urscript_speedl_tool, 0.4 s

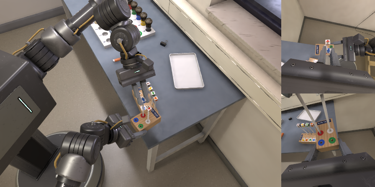R -14 723 329, 64 62 46, 58 0 -82, 60. L 5 595 364, 24 81 -54, -91 0 -42, 14. Camera 892, 0 84 55, 100 0 0

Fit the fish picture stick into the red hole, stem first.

speedl(in_tool([0.000, 0.000, 0.000, 0.00, 0.00, 0.00]), a=5) # right
rq_move(140) # right
speedl(in_tool([-0.014, 0.000, 0.019, -0.01, -0.01, -0.01]), a=5) # left
rq_move(255) # left
